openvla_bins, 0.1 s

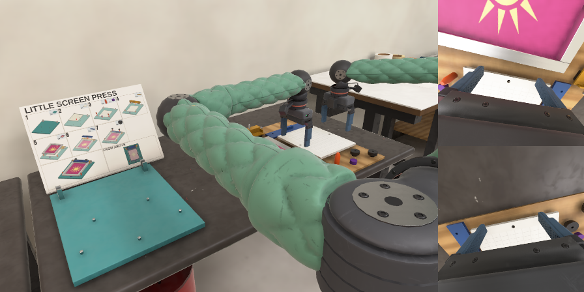R 472 -91 1275, 6 89 44, 52 35 -78, 110. L 283 -31 1174, 5 89 45, -53 -36 77, 110. Base. Camera 1322, -5 -89 -45

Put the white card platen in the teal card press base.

128 135 132 128 127 128 255 129 134 132 128 128 128 255 128 128 128
